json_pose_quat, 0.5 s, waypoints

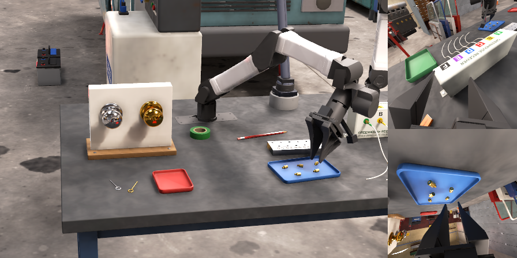R 510 -126 868, 34 -62 -71, 87 49 -1, 25. L 274 364 933, 79 -49 -37, -61 -68 -41, 75. Camera 1931 -910 1603, -88 27 -39, 28 96 3
{"right": {"position": [0.510, -0.126, 0.868], "rotation": [0.328, 0.466, 0.797, -0.199], "gripper": 0.025}, "left": {"position": [0.274, 0.364, 0.933], "rotation": [0.029, 0.723, -0.402, 0.561], "gripper": 0.075}}

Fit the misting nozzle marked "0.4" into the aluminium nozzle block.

{"right": {"position": [0.510, -0.119, 0.869], "rotation": [0.350, 0.453, 0.794, -0.203]}}
